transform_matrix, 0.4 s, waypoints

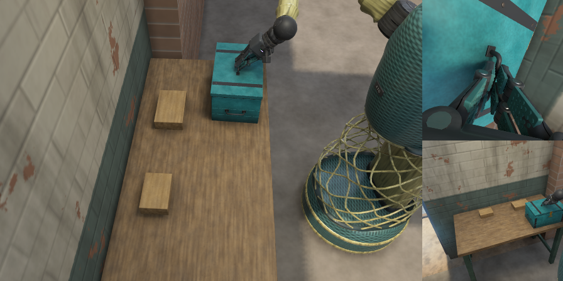R 662 -249 197, 65 -13 -75, 73 -16 66, 6. Camera 902 853 1191, -6 -59 -81, -99 11 0
matrix: 0.209 0.734 0.646 0.662 0.978 -0.164 -0.131 -0.249 0.010 0.659 -0.752 0.197; gripper: 0.006

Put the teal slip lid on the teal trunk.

matrix: 0.209 0.733 0.647 0.662 0.978 -0.163 -0.131 -0.249 0.009 0.660 -0.751 0.193; gripper: 0.000
